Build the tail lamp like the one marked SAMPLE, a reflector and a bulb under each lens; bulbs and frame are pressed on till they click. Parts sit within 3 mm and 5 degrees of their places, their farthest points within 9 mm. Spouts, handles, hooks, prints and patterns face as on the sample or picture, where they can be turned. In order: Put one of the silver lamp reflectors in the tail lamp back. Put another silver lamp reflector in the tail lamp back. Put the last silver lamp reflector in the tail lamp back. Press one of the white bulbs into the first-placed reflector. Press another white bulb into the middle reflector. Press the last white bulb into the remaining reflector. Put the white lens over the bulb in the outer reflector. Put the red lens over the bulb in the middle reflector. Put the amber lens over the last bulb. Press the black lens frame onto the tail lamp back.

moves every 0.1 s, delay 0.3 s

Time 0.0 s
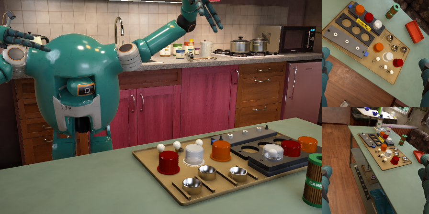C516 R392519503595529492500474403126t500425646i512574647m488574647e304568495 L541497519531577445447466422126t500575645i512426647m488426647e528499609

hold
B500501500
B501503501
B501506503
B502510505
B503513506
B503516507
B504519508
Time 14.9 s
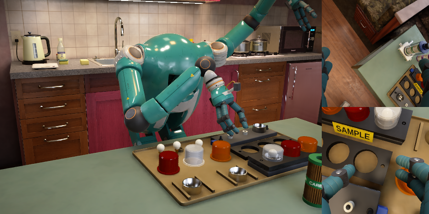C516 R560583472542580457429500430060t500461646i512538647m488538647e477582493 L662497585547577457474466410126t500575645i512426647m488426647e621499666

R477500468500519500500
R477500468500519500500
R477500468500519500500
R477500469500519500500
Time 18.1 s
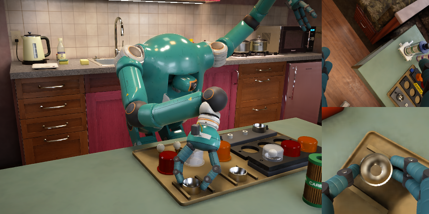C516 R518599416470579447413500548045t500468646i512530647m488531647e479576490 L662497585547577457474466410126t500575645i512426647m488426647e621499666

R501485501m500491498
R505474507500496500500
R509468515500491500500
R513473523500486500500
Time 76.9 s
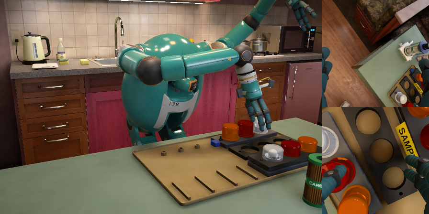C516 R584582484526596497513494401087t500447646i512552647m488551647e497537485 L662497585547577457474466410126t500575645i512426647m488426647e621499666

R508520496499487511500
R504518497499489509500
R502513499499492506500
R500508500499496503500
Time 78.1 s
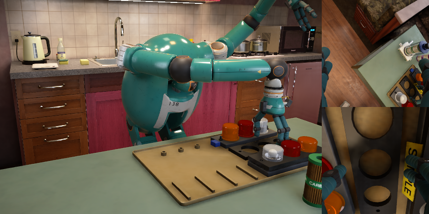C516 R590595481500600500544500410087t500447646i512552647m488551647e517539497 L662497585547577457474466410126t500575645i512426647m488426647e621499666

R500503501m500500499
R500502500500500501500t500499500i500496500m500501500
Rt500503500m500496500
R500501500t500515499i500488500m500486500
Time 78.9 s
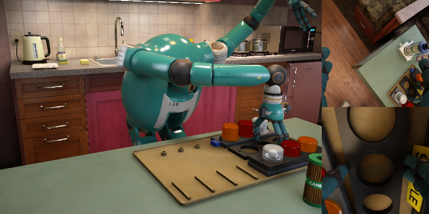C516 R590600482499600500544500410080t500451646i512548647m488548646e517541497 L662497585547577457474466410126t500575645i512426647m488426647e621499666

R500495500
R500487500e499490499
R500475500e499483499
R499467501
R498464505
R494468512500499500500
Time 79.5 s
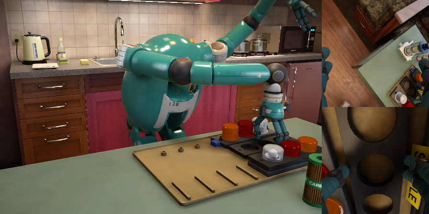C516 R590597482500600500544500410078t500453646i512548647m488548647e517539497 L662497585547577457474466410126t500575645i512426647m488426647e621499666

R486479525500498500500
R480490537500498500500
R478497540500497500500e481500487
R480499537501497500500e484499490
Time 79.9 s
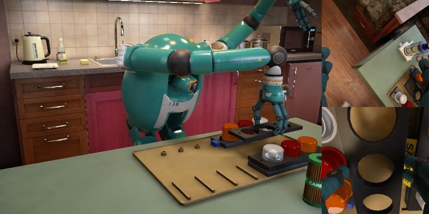C516 R588583485500600500544500410078t500453646i512548647m488548647e515532495 L662497585547577457474466410126t500575645i512426647m488426647e621499666

R486503526
R492505515501499501500
R497503506
hold
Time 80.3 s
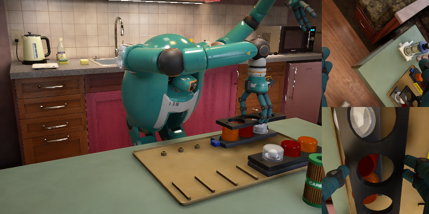C516 R580580501500600499548499412078t500453646i512548647m488548647e507531490 L662497585547577457474466410126t500575645i512426647m488426647e621499666

hold
R501505501t500531494i500475497m500474497
R501511501t500533494i500474497m500473497
R500515501i500473497
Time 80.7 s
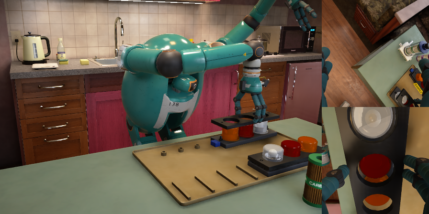C516 R578582504500600500549500413078t500453646i512548647m488548647e506532489 L662497585547577457474466410126t500575645i512426647m488426647e621500666

R500517500
R499520500
R500516500
R500513500
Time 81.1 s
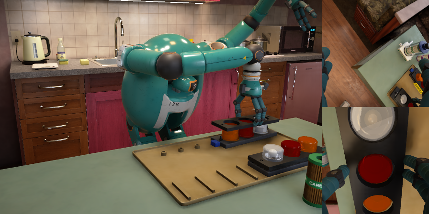C516 R578586505500600500549500413078t500453645i512548647m488548647e506534489 L662497585547577457474466410126t500575645i512426647m488426647e621500666

R500511500
R500510500
R500511500
R500512500
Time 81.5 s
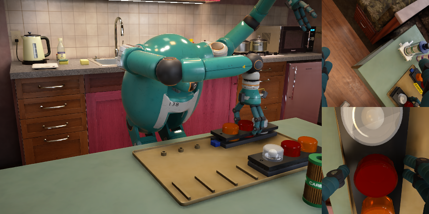C516 R578593505499600500549501413078t500453645i512548647m488548647e506539489 L662497585547577457474466410126t500575645i512426647m488426647e621500666

R500515500
R500515500
hold
hold
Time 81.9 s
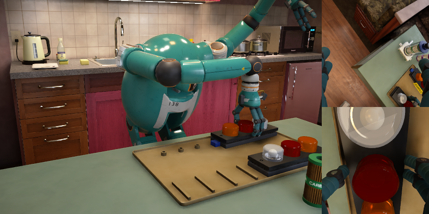C516 R578595505500600500549499413078t500453645i512547647m488547646e505540489 L661497585547577457474466410126t500575645i512426647m488426647e621499666

R500506500t500517499i500487500m500486500
R500500500t500501500i500500501m500500501
R500499500t500499500i500501500m500501500
Rt500498500i500503500m500503500
Rt500497500i500503500m500503500
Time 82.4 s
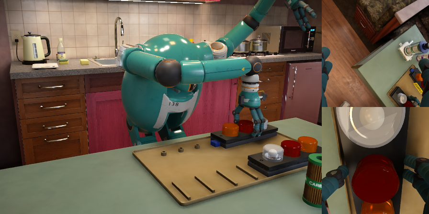C516 R578595505500600500549500413078t500452645i512547647m488547646e505540489 L662497585547577457474466410126t500575645i512426647m488426647e621500666

Rt500492500i500508500m500508500
Rt500490500i500508500m500508500
Rt500493500
hold
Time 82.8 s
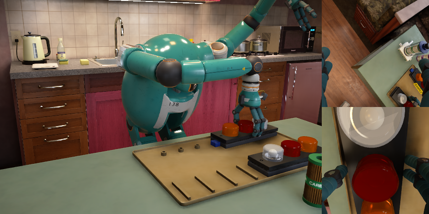C516 R578594505500600500549500413084t500449645i512550647m488550647e505540489 L662497585547577457474466410126t500575645i512426647m488426647e621500666

hold
R500494500
R500487500
R499474500e498482499
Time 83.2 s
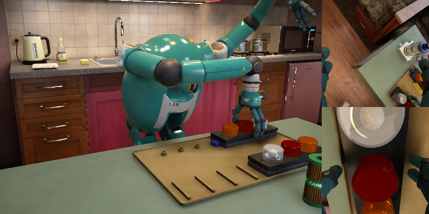C516 R578594505500600500549500413100t500441645i512558647m488558647e505540489 L662497585547577457474466410126t500575645i512426647m488426647e621500666

R498462501500501499500
R494455503502503495500
R488455504504506490500t500498500i500503500m500503500
R484460504505509488500t500490500i500510500m500510500
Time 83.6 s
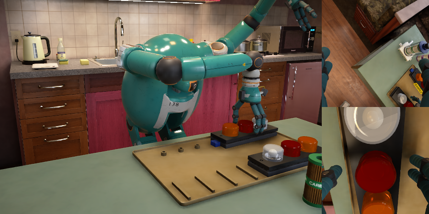C516 R578588505500600500549500413100t500441645i512558647m488558647e505536489 L662497585547577457474466410126t500575645i512426647m488426647e621500666

R483466505506509487500
R484472506506509487500
R486475505506509488500
R490482504505506491500
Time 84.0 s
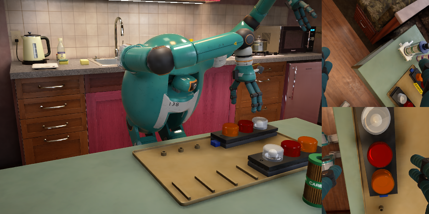C516 R574569506513599504541498409106t500438645i512561647m488561647e496529485 L662497585547577457474466410126t500575645i512426647m488426647e621500666

R493489503503503495500
R497495502501502498500
hold
hold
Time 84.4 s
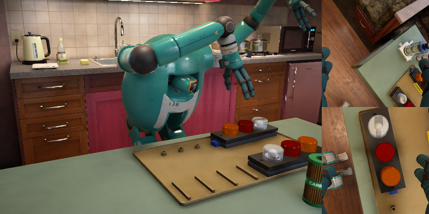C516 R568558509532594509529500404120t500431645i512568647m488568647e483528481 L662497585547577457474466410126t500575645i512426647m488426647e621500666

hold
hold
hold
hold
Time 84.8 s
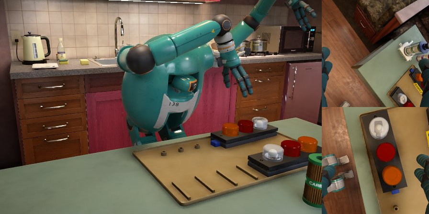C516 R567557509533594509528500404120t500431645i512568647m488568647e482528480 L662497585547577457474466410126t500575645i512426647m488426647e621500666

hold
hold
hold
hold
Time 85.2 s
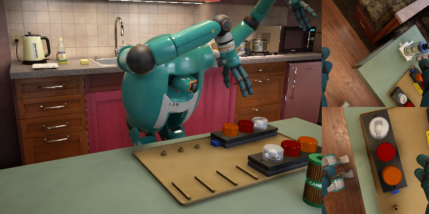C516 R567557509533594509528500404120t500431645i512568647m488568647e482528481 L662497585547577457474466410126t500575645i512426647m488426647e621500666

hold
hold
hold
hold
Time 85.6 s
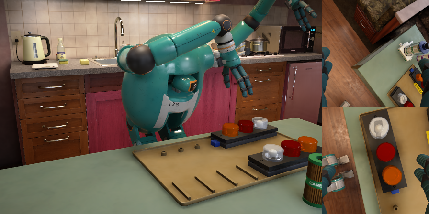C516 R567557509533594509528500404120t500431645i512568647m488568647e482528481 L662497585547577457474466410126t500575645i512426647m488426647e621500666

done
